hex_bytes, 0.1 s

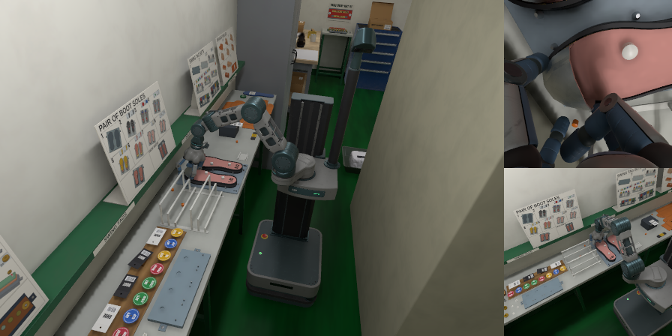R -261 950 1315, -19 98 -6, 27 0 -96, 79, tips 0 -78 157, -24 0 98, 0 21 159, -54 0 158. Base. Camera 1855, 3 56 83, 100 -5 0

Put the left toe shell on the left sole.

8008008008008008007E78006D97EC80080080080095086D800800800800800800
